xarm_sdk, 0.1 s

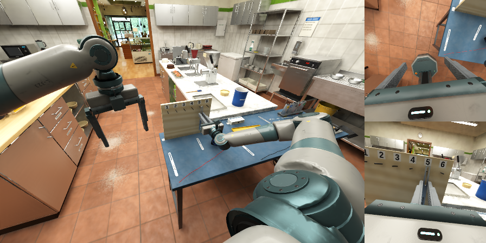R 626 -574 209, 95 -31 0, -31 -95 0, 15. L 514 -91 374, 0 0 -100, 0 -100 0, 128. Base. Camera 126 -54 679, 65 -47 -59, -58 -81 0
right.set_servo_cartesian([625.6, -573.5, 209.1, -22.9, -89.9, -175.0])
right.set_gripper_position(102)
left.set_servo_cartesian([514.4, -90.5, 373.6, -179.9, 0.1, 0.0])
left.set_gripper_position(850)
base.move(0.0, 0.0, 0.0)

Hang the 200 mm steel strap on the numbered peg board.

right.set_servo_cartesian([628.0, -574.4, 208.6, -20.0, -89.9, -178.0])
right.set_gripper_position(0)
left.set_servo_cartesian([514.4, -90.6, 373.6, -179.9, 0.1, 0.0])
